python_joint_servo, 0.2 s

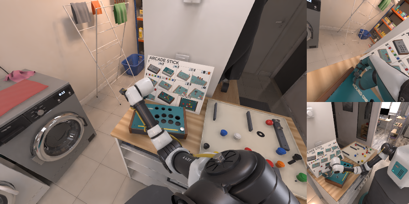R joints 28 12 97 -3 -89 23, 553 -340 76, 0 1 -100, 90 -43 -1, 13, tips 15 34 124, 24 62 125, 6 61 125, -10 40 59, -21 39 54. Torso joints 364. Base. Head -38 42. Camera 71 -55 611, 57 -45 -69, -61 -79 2
arm.servo_j([0.488, 0.206, 1.690, -0.051, -1.561, 0.402])
arm.gripper.move(0.013)
arm.move_thumb(0.015, 0.034, 0.124)
arm.move_index(0.024, 0.062, 0.125)
arm.move_middle(0.006, 0.061, 0.125)
arm.move_ring(-0.010, 0.040, 0.059)
arm.move_little(-0.021, 0.039, 0.054)
torso.move(0.364)
base.move(0.000, 0.000, 0.000)
head.move(-0.662, 0.733)

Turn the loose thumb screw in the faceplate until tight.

arm.servo_j([0.572, 0.072, 1.528, -0.433, -1.647, 0.790])
arm.gripper.move(0.000)
arm.move_thumb(0.017, 0.049, 0.119)
arm.move_index(0.023, 0.055, 0.123)
arm.move_middle(0.006, 0.054, 0.122)
arm.move_ring(-0.010, 0.041, 0.058)
arm.move_little(-0.021, 0.040, 0.052)
head.move(-0.661, 0.733)
